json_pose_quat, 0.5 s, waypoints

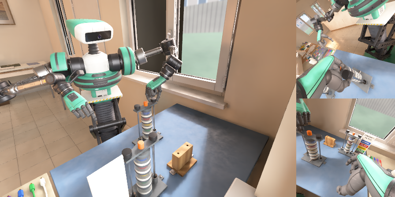R 416 -88 234, -10 31 -94, 94 34 1, 49, tips 15 3 124, 15 90 125, 6 44 75, -10 40 66, -22 39 59. L 417 240 247, 0 0 -100, 24 97 0, 13, tips 13 -29 124, 17 -68 126, 7 -45 62, -10 -42 56, -22 -41 51. Base. Camera 1095 -56 583, -85 33 -41, 38 92 -5
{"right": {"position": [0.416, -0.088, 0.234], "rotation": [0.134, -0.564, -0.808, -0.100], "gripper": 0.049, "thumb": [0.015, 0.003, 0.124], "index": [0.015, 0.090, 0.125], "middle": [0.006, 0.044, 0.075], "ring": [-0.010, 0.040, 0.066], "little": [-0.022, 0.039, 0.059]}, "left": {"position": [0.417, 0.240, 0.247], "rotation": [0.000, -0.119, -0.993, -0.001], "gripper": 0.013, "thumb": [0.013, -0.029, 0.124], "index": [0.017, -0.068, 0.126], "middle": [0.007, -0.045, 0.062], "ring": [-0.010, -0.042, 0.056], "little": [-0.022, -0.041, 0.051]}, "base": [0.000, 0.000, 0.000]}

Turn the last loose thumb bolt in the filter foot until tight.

{"right": {"position": [0.416, -0.087, 0.234], "ring": [-0.010, 0.040, 0.065], "little": [-0.021, 0.039, 0.059]}, "left": {"position": [0.417, 0.239, 0.246], "rotation": [0.000, -0.630, -0.777, -0.001], "gripper": 0.000, "thumb": [0.019, -0.060, 0.111], "index": [0.021, -0.034, 0.111], "little": [-0.021, -0.042, 0.051]}}
